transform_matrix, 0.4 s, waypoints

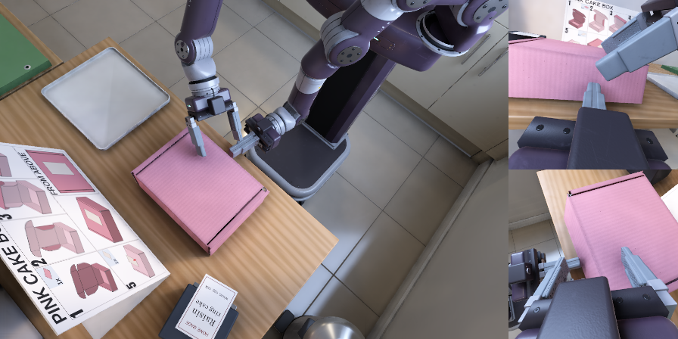R 527 -35 90, 28 65 -71, 96 -23 17, 94. L 495 -14 31, 99 -13 4, -13 -99 -1, 0. Base. Camera 794 222 782, -36 -20 -91, -67 73 11
right matrix: 0.053 0.958 0.281 0.527 0.728 -0.230 0.645 -0.035 0.683 0.171 -0.710 0.090; gripper: 0.094
left matrix: -0.044 -0.133 0.990 0.495 -0.005 -0.991 -0.133 -0.014 0.999 -0.011 0.043 0.031; gripper: 0.000
base: 0.000 0.000 0.000

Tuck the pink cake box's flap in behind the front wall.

right matrix: 0.071 0.964 0.258 0.523 0.728 -0.227 0.647 -0.034 0.682 0.142 -0.717 0.084; gripper: 0.093
left matrix: -0.050 -0.143 0.988 0.518 -0.002 -0.990 -0.143 -0.037 0.999 -0.009 0.049 0.025
